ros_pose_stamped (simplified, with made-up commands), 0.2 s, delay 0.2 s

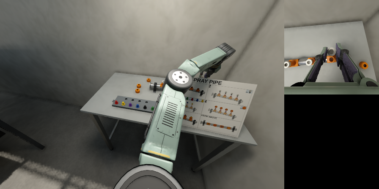R 941 -351 174, 53 -9 -85, -18 -98 0, 24. Base. Camera 240 13 533, 75 11 -65, 15 -99 0
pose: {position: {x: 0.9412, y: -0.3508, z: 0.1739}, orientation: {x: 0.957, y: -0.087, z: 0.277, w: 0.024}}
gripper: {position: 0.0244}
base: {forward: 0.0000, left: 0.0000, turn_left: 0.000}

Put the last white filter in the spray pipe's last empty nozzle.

pose: {position: {x: 0.9125, y: -0.3460, z: 0.1489}, orientation: {x: 0.957, y: -0.088, z: 0.277, w: 0.023}}
gripper: {position: 0.0184}
